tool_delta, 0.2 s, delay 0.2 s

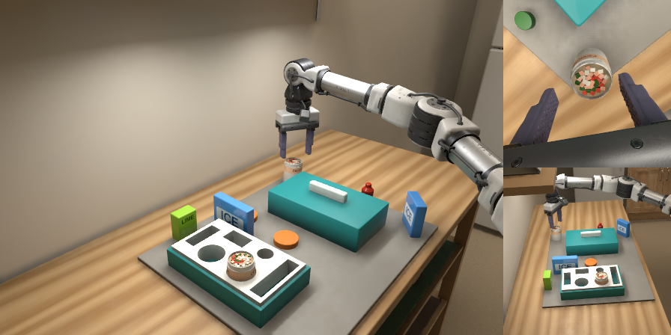R 130 447 1035, 1 100 -1, -95 1 -32, 67. Base. Camera 1413, 0 43 90, 100 -1 0

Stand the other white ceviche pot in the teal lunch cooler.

R499503506500500500500
